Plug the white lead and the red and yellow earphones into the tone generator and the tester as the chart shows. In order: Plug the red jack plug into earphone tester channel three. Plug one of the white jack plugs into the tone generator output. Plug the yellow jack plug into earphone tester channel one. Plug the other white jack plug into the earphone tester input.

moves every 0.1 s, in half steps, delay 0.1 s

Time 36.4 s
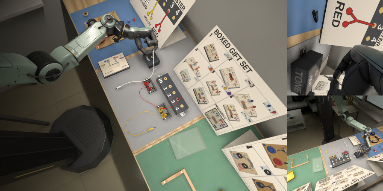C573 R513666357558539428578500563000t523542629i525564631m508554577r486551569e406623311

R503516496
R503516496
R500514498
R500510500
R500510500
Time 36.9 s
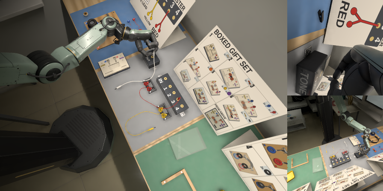C573 R514669356558539428578500563000t523542629i525564631m508554579r486550570e407623311

R500508502
R500508502
R499506504
R497504504
R497504504
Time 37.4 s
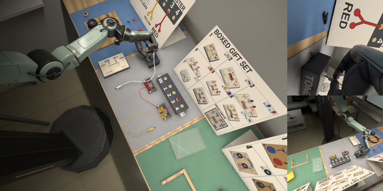C573 R514672357558539428578500563000t523543629i525564631m508554579r486550570e407622312

R500506502
hold
Ri501496498r500500501
Ri501496497
Rt501504498i501495497m500500498r500501499
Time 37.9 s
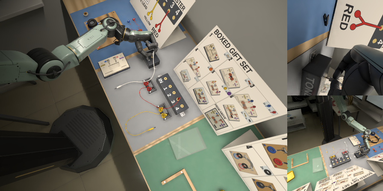C573 R514672358558539428578500563000t523543629i525564631m508554579r486550570e407621313

Rt501507497i501493496
R498502500t502512494i502488493m500500499r500500499
R496504499t503519489i504482487
R498508500t503519489i503481486r500500499
R496514499t503520489i501478483m500500499
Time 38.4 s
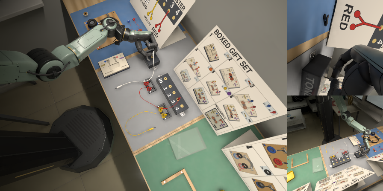C573 R513672358558539429577500563000t523543629i528565632m508554578r486551569e407621313

R496514499i503479484
R500514500i504479485m500500498
R500514500
R498516500
R498518500
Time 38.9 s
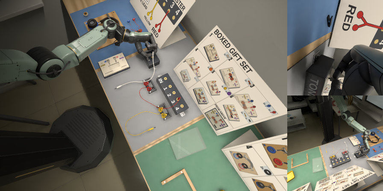C573 R513674357558538428578500563000t521544628i525564632m508554576r486551568e408620314

R500518500
R500512500
hold
hold
R498508500t503510495i502489493
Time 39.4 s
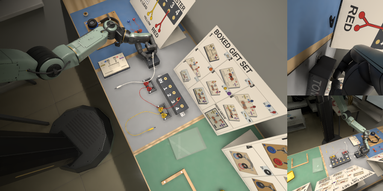C573 R513676357558539429578500563000t521544628i525564632m508554576r486551568e408620314

R498504500t500501500i500499500
Rt500499500i500501500
hold
Rt500498500i500501500
R500498500i500501500
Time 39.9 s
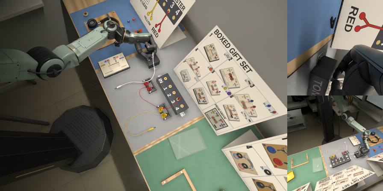C573 R513676358558539428577500563000t521543629i525566632m508554576r486551568e408621314

R497496506t500495500i499505500m500500501r500500501
R490490511502500498500t501492500i499512498m500499506r500498505
R483478518509498495500m500499507r500497508
R475466519517496492500t501496500i499506499m500500507r500497508
R470452514525496491500t501500500i500501500m500500507r500499506
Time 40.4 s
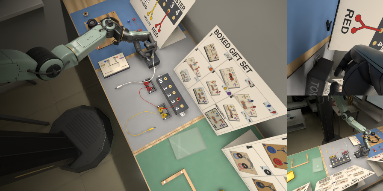C573 R511674360559540430577497564009t521536628i524576631m508553581r487549573e406622313

R469440508532498488500i500499500m500500506r500500504
R470436498534500486500m500500505
R470438486534502488500t500501500
R475450464534504490500
R479466445533508492500
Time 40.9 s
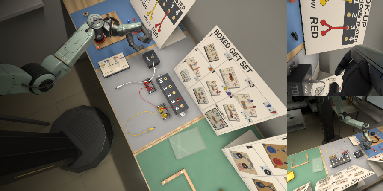C573 R503659362565552445574471560010t522536628i523577631m508553589r486548579e395631301

R485482431533510496500
R490490426532512500500
R492494424532514500500
R490494424534514501500
R490494424534514503500
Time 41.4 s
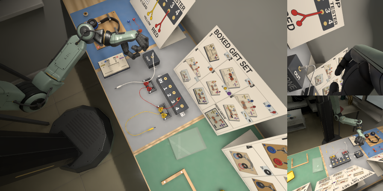C573 R498654344562566459578452540009t522536629i523577631m508553589r486548579e386638285

R492494424532516502500
R494498425532518502500
R496504427530518504500
R502512428529518506500
R508518428529520506500
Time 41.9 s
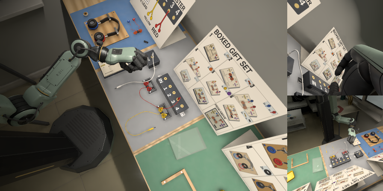C573 R495654324555579474583446512009t522536629i523577631m508553589r486548579e378640272

R511522431527522506500
R513526433527524508500
R513530433527524508500
R515530433525524505500
R513528431525526505500
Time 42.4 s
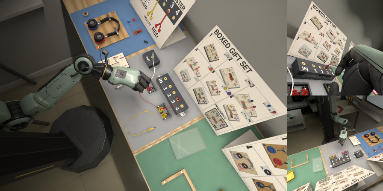C573 R498661305546588487585452479009t522536629i523577631m508553589r486548579e374641268

R513528433525526505500
R511528433524526505500
R509528433524526505500
R507528430524526503500
R503526430524528503500
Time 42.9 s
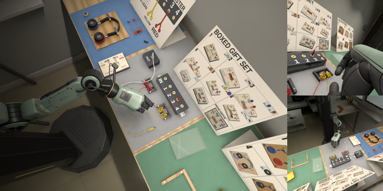C573 R501668289540592498580464451009t522536629i523577631m508553589r486548579e373641267

R501524430524528503500
R501522430522528501500
R501522430522528501500
R501522432522528501500
R501522436522528499500
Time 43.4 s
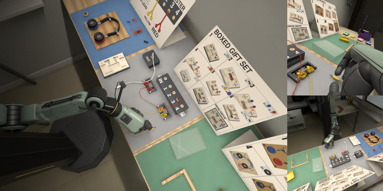C573 R501676268539591511562483424009t522536629i523577631m508553589r486548579e373641266

R500520443522528499500
R499514460520524499500
R500508474514516498500
R498504488508508499500
R499502496
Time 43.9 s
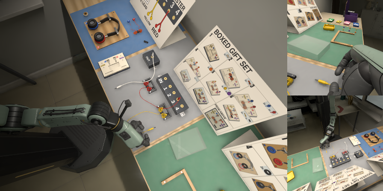C573 R501680255544587520544499410009t522536629i523577631m508553589r486548579e373641266

hold
hold
R507504505
R517510508
R523514509500498500500
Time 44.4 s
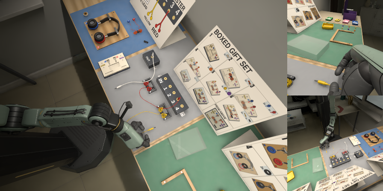C573 R502681255545587521542500409009t522536629i523577631m508553589r486548579e374641266

R523516509500496500500
R521516509
R519518509500498500500
R515520508500496498500
R509522505
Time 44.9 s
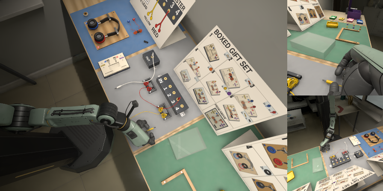C573 R508686257544587522545500411009t522536629i523577631m508553589r486548579e380640266

R504516503
R500510500
hold
hold
R500502500i500498500
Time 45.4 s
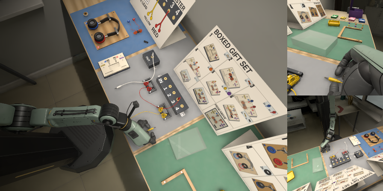C573 R509689258544587523546500411009t522536628i523577631m508553589r486548579e380640266

Rt500504500i500495500
Ri501495500
Ri501495500
Ri501495500
Ri500495500
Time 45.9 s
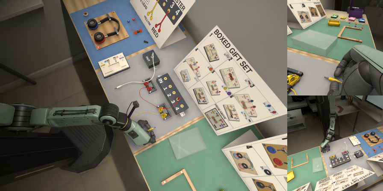C573 R509689258544587523546500411003t523539629i524571631m508553589r486548579e380640266

Rt499503500i500495500
Rt499504500i500495500
Rt500504500i501495500
Rt500504500
Rt500500499i500499500
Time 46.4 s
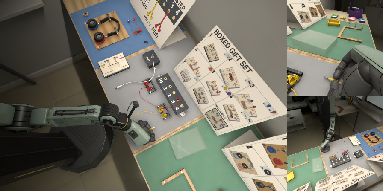C573 R509689258544587523546500411000t522542629i525564631m508553589r486548579e380640266

Rt500502499i500497498m500500499r500500499
Rt500503498m500500497r500501497
Rt500504499i501496498m500500496r500500496
Rm500500496
R500500500m500500496r500500497
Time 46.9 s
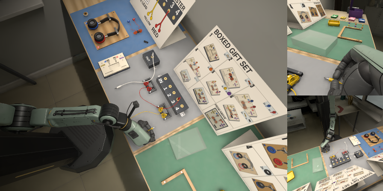C573 R509689258544587523546500411000t523543628i525563631m508553586r486549576e380640266

R500494502t500505498i501495497m500500496r500500497
R501484504498498500500t500504499i500496498m500500496r500500497
R505470507492494497500i500497498m500500496r500501497
R505460511487490492500t501503499
R504458513481484493500
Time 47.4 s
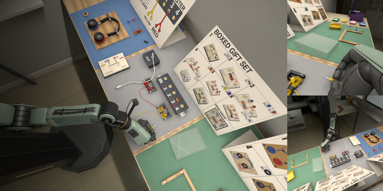C573 R509686259545587521547497412000t522543629i525563631m509553581r486549572e380640266

R506458513474478497500r500501499
R510458515470478498500
R509462521468478500500
R513466526467478502500
R514470530469478502500
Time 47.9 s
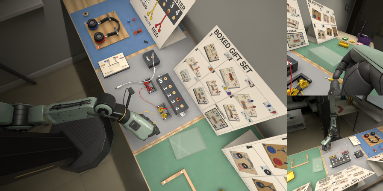C573 R511674262544589507563475426000t522543629i525563631m509553579r486550570e379640267

R516474534469478502500
R515478536469478504500m500500501
R517482539469478504500
R517484539469480504500
R517486539469480504500
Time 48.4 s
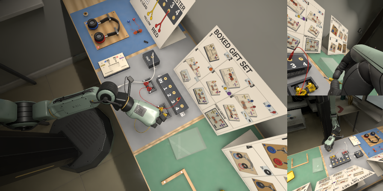C573 R516667271541590488577459451000t522543629i525563631m509553580r486550570e383640269

R517486541469480504500
R517488541467480506500
R517490541467480506500
R519488541469482506500
R519490541467482506500
